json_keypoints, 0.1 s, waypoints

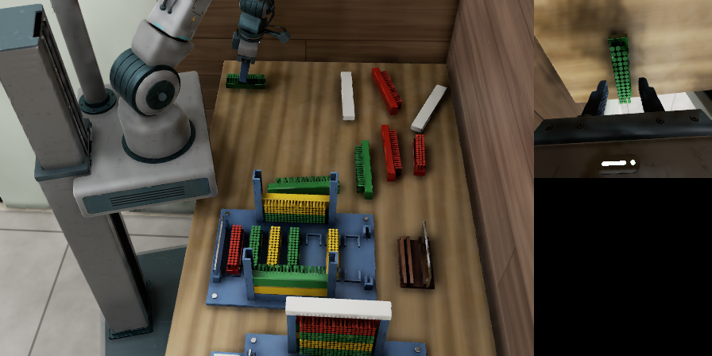R 296 313 853, -20 5 -98, -28 -96 1, 44. Base. Camera 166 -1020 1928, 8 65 -75, 98 -18 -4
{"arm": {"points": [319.1, 307.2, 970.9, 304.7, 344.0, 853.1, 286.6, 282.6, 853.6]}, "base": [0.0, 0.0, 0.000]}

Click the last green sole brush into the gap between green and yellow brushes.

{"arm": {"points": [320.3, 308.1, 940.1, 305.7, 345.1, 822.5, 288.1, 283.5, 822.7]}, "base": [0.1, 0.0, 0.000]}
